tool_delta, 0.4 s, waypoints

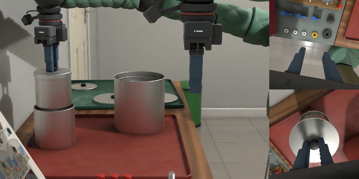R -238 244 1268, 0 100 0, 26 0 97, 20. L 114 192 827, 0 100 0, 9 0 100, 38. Base. Camera 479, 0 24 97, 100 0 0

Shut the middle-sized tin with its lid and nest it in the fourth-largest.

R500500552500500500481 L500500500500500501500 B500500500
